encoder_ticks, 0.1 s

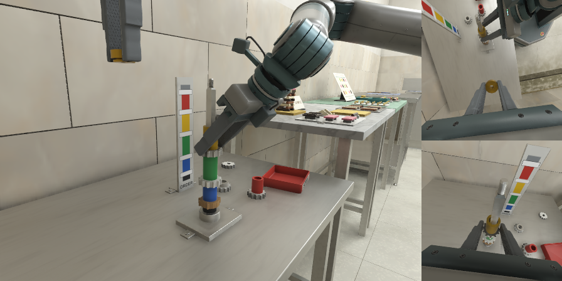R joints 106 -7 -108 96 -118 88 118, 650 130 181, 69 -13 -71, -19 -98 0, 48. L joints 130 34 -125 73 123 -90 106, 681 324 354, 0 0 -100, -97 23 0, 33. Torso joints 581. Base. Camera 385 588 318, 49 -84 -23, -86 -50 1
3249,1967,820,3139,706,3048,3388,48,3522,2438,621,2880,3446,1022,3250,33,581,0,0,2048

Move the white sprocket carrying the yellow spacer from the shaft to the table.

3259,1969,829,3139,717,3053,3379,38,3523,2438,621,2880,3446,1021,3251,1,581,0,0,2048
